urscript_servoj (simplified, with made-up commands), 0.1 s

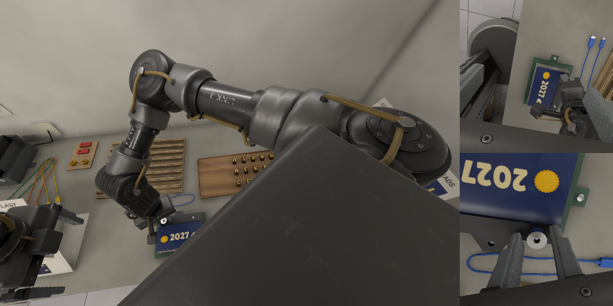R joints 86 -7 -127 100 -54 -11 -151, 384 -7 65, 1 0 -100, 24 97 1, 30. L joints 123 18 -117 140 -57 9 81, 356 148 319, 0 0 -100, 81 -59 0, 110. Torso joints 901. Base. Head -44 56. Camera 102 -50 735, 40 -39 -83, -69 -72 0
right: servoj([1.4943, -0.1302, -2.2245, 1.7428, -0.9431, -0.1852, -2.6281])
right: rq_move(186)
left: servoj([2.1440, 0.3099, -2.0387, 2.4366, -0.9908, 0.1573, 1.4119])
left: rq_move(0)
set_torso([0.901])
set_base([0.000, 0.000, 0.0000])
set_head([-0.7683, 0.9769])

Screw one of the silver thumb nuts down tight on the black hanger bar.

right: servoj([1.5056, -0.1374, -2.2433, 1.7449, -0.9202, -0.1768, -2.7580])
right: rq_move(233)
left: servoj([2.1438, 0.3089, -2.0386, 2.4356, -0.9909, 0.1579, 1.4120])
set_base([0.000, 0.000, 0.0001])
